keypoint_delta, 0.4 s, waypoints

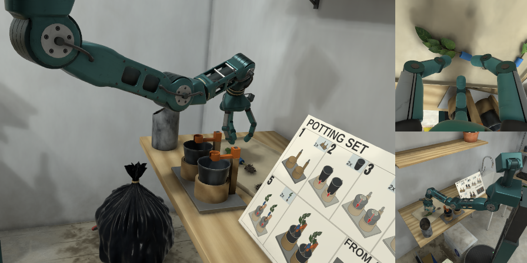R 161 405 1151, 17 98 -13, 29 -17 -94, 40, tips 0 -28 153, 24 14 152, -25 14 152. Base. Camera 1367, 2 32 95, 100 -7 0

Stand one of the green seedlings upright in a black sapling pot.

R500500500502498492497501508t500518495i501501500m499500500 B500500500
